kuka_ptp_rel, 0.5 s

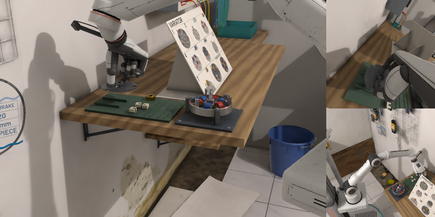R joints -18 48 63 -63 80 85, 809 101 67, 13 4 -99, 30 -95 0, 12, tips 24 42 155, 25 88 157, 9 62 91, -14 59 81, -31 59 73. Torso joints 491. Base. Camera -137 880 473, 65 -67 -37, -72 -69 -1

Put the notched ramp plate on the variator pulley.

PTP_REL {A1 0.48, A2 -21.51, A3 30.81, A4 -0.18, A5 -6.02, A6 11.85}
GRIP(0.0)
SET_middle({middle_x 0.0, middle_y 2.1, middle_z -1.9})
SET_ring({ring_x -1.1, ring_y 2.3, ring_z -2.1})
